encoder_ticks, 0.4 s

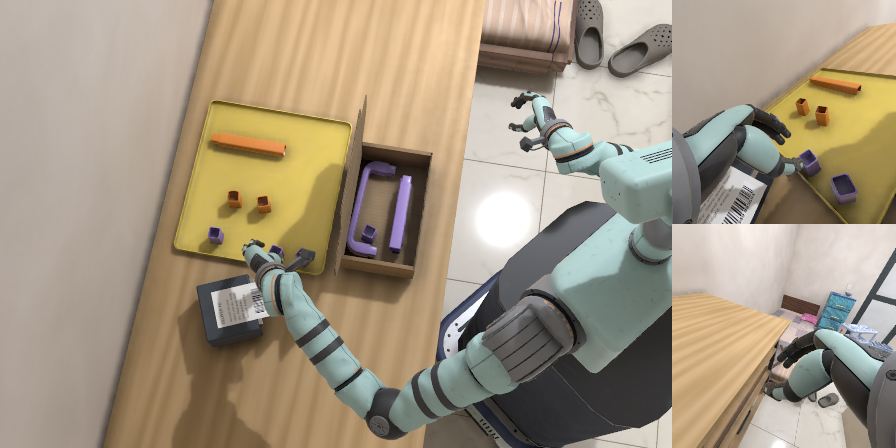R joints 8 20 -39 136 8 -119 136, 392 -150 931, 51 24 -83, 61 -78 15, 33, tips 13 16 104, 18 62 105, 4 62 105. L joints 10 45 5 94 69 -69 49, 505 419 885, 15 -39 -91, -94 -35 0, 32, tips 13 -17 104, 18 -62 105, 3 -61 105. Torso joints 292. Base. Camera 39 591 2567, 24 -18 -95, -64 -76 -2
2134,2273,1605,3591,2145,689,3592,33,13,16,104,18,62,105,4,62,105,2167,2563,2107,3112,2839,1267,2604,32,13,-17,104,18,-62,105,3,-61,105,292,0,0,2048

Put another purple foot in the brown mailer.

2134,2273,1605,3591,2145,689,3592,33,13,16,104,18,62,105,4,62,105,2173,2558,2103,3106,2830,1272,2602,32,13,-17,104,18,-62,105,3,-61,105,292,0,0,2048
